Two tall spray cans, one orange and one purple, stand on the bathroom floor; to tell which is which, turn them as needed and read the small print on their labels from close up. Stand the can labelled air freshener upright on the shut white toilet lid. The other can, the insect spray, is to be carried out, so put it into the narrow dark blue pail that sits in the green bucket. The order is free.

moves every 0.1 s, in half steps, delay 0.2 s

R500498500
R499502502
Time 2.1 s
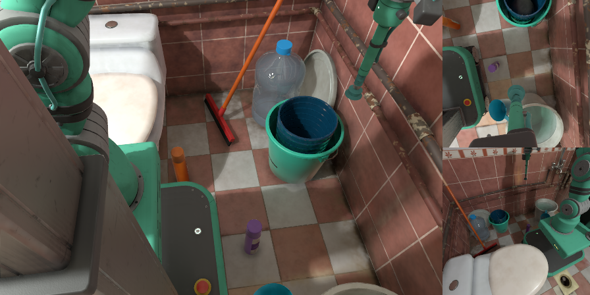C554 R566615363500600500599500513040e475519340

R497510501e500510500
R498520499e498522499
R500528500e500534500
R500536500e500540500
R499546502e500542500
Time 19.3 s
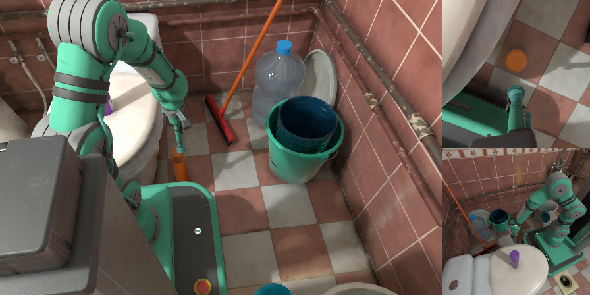C554 R464736416500600499575501566040e449579366

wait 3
R500498500
hold
hold
R492512514501514506500
R481526528503530511460
R473542540504544517500
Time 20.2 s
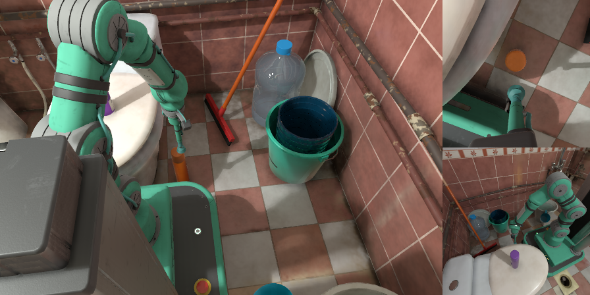C554 R463736416499600500576500565040e449580367

R470554545506550520500
R477556533504536517500
R485550517502518508500
R491538506503508502500
R496526502
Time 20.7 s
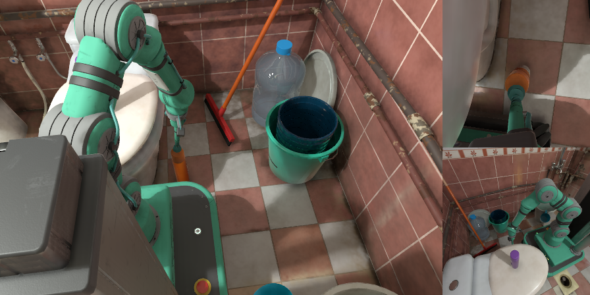C554 R457750426486599504593511535000e454590380

R499512502
hold
hold
R501502498
R503482495
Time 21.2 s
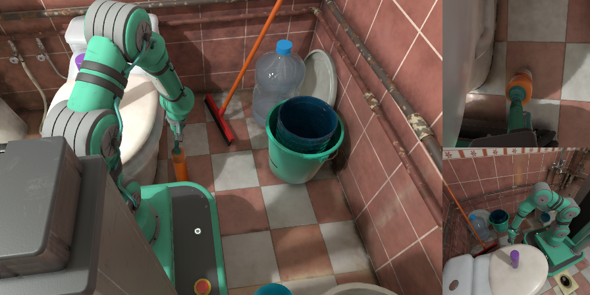C554 R456754426487599506594511533000e454592381

R507456493
R508426495
R508410495498500499500
R508418495
R505440496
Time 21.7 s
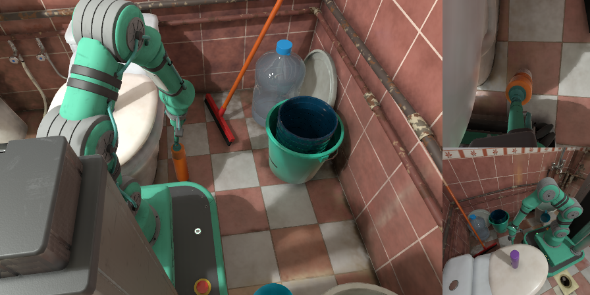C554 R458740425487599506594510533000e451583371

R503468499
hold
R500498500
hold
R504494500
R520482505500504500500
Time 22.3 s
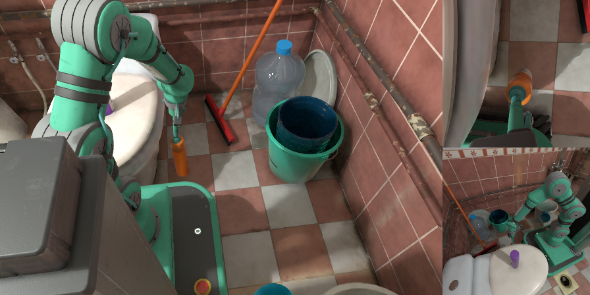C554 R458732424487599506594510533000e450579366

R539468510500510500500
R562450514500518500500
R581434517500524500500
R591426520498526499500
R593424520498528499500
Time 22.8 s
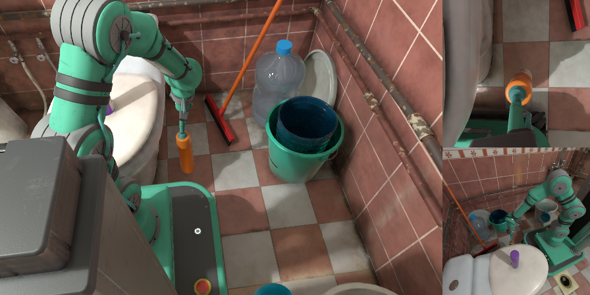C554 R469724426487599507597511523000e452576361

R595424521499530497500
R596424519501528498500
R596422519501528498500
R597422522498530499500
R597424522498530499500
